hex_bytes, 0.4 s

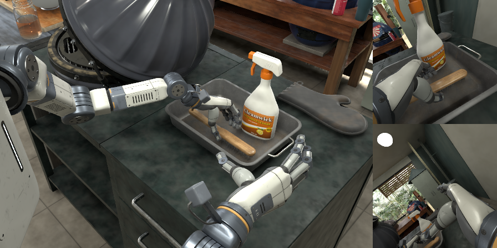R 129 456 468, 5 8 100, 96 -28 -3, 96, tips 15 -23 118, 21 117 118, 4 117 119, -13 117 115, -28 114 95. L 119 729 824, 31 92 -26, -80 11 -59, 56, tips 15 -11 125, 21 -82 126, 3 -82 125, -13 -83 121, -28 -86 109. Camera 781, 0 65 76, 100 0 0

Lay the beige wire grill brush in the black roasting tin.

8008008008008008000008008008008008008008008008008008008008008008009A195A4927FB80480D40F8008278008007D88008007D98008007D98008007DF7F9
